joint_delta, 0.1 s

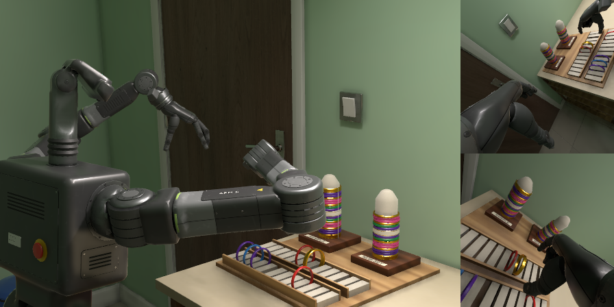R joints 107 59 -92 115 -124 86 -106, 529 -294 152, 5 -9 -99, 94 -32 8, 52, tips 15 1 124, 15 92 126, 6 44 74, -10 40 66, -21 40 59. L joints 106 39 -66 84 92 -83 4, 566 154 295, 0 0 -100, -73 68 0, 96, tips 15 12 123, 21 -106 124, 4 -106 125, -13 -107 122, -28 -104 102. Torso joints 214. Base. Camera -743 -1186 691, 73 65 -22, 66 -75 -3

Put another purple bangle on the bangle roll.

R521396468514510612525501t500499500i500501500m500500500r500500500l500500500 B500500500
